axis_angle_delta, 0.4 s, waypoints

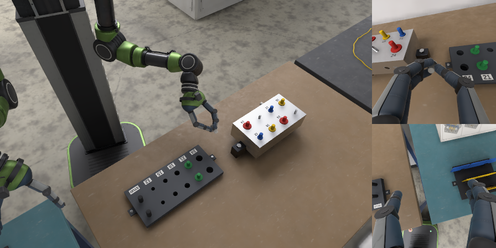R 645 -137 204, 53 2 -85, 14 -99 6, 126, tips 0 -75 146, 12 74 147, -12 74 147. L 465 441 99, 79 33 -52, 24 -94 -23, 1, tips 0 9 145, 12 -9 147, -12 -10 147. Base. Camera 1017 153 896, -58 20 -79, 33 94 0

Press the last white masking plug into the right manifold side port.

right position: 0.0 0.0 0.0; index: 0.0 0.0 0.0
left position: -6.1 9.2 -1.6; rotation: 0.53 -0.82 -0.22 24.0; gripper: 0.0; thumb: 0.0 -0.6 -0.2; index: 0.0 0.3 -0.1; middle: 0.0 0.6 -0.2
base: 0.0 0.0 0.0
